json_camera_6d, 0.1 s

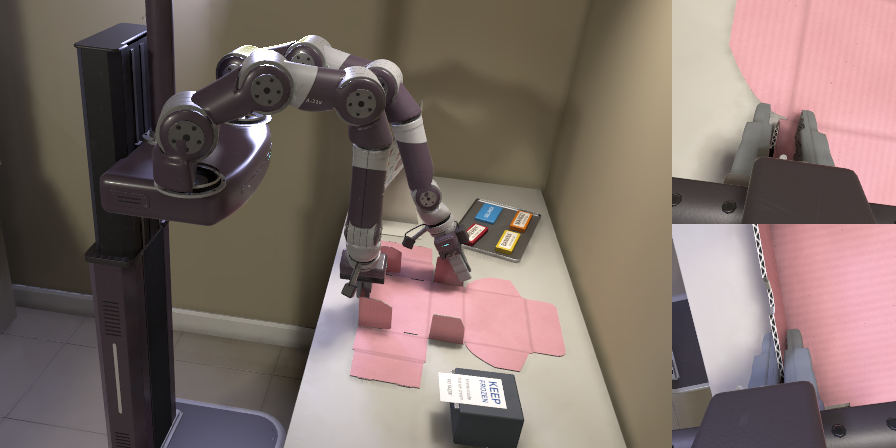R 62 149 1497, 4 61 79, 98 12 -13, 7. L 307 115 1609, 45 83 34, -17 45 -88, 24. Base. Camera 1667, 8 -88 -46
{"right": {"position": [0.062, 0.149, 1.497], "rotation": [0.174, -0.782, 0.598, 0.984, 0.117, -0.135], "gripper": 0.007}, "left": {"position": [0.307, 0.115, 1.609], "rotation": [0.876, -0.342, -0.341, -0.166, 0.450, -0.877], "gripper": 0.024}, "base": [0.000, 0.000, 0.000]}

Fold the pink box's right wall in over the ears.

{"right": {"position": [0.061, 0.148, 1.498], "rotation": [0.179, -0.783, 0.596, 0.983, 0.123, -0.133], "gripper": 0.000}, "left": {"position": [0.310, 0.121, 1.612], "rotation": [0.875, -0.344, -0.340, -0.164, 0.451, -0.877], "gripper": 0.024}, "base": [0.000, 0.000, 0.000]}
